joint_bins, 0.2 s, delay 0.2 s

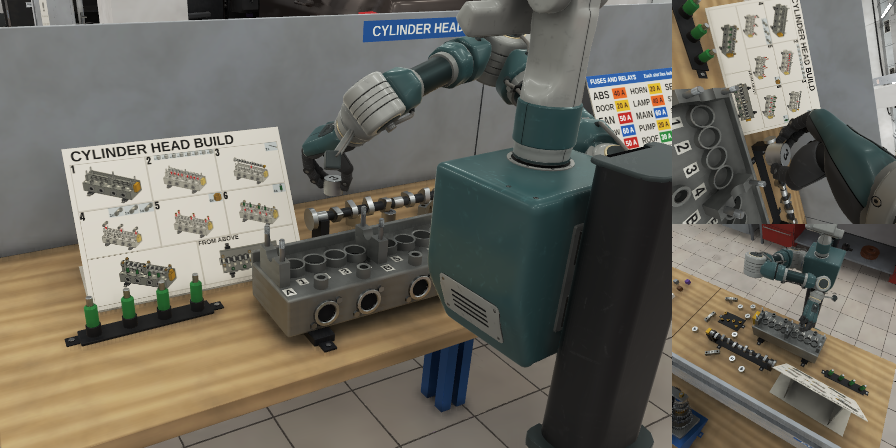R joints 114 16 -93 123 -114 98 -110, 440 49 241, 26 -41 -87, 90 44 6, 28, tips 15 24 124, 24 67 126, 6 67 125, -10 43 56, -22 42 51. Torso joints 670. Base. Camera -440 624 640, 76 -50 -42, -54 -84 3

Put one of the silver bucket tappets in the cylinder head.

128 128 128 128 128 128 128 34 128 128 128 128 128 128 128 128 128 128 128 128 128 128 128 128 124 129 125
